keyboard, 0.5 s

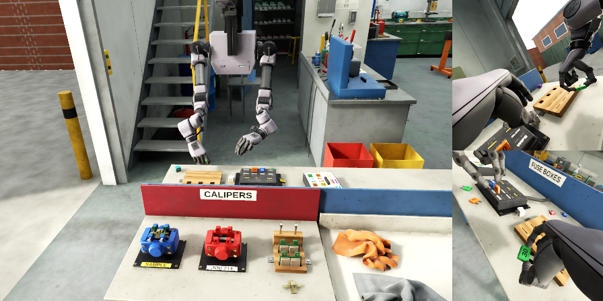R -141 838 1532, 21 96 18, 40 8 -91, 13, tips 14 26 108, 22 65 109, 5 44 66, -12 41 58, -27 38 54. L 47 765 1501, -53 79 -29, 50 58 64, 21, tips 15 -29 125, 22 -65 125, 5 -64 125, -11 -40 66, -27 -37 59. Base. Camera 884, -1 45 89, 100 3 0

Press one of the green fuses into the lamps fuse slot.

R> d68 r29 s12 i16 e9 l17 x13 middle 0 1 -2 ring 0 2 -2 little 0 1 -1 L> a64 f4 w23 k10 e14 j10 x1
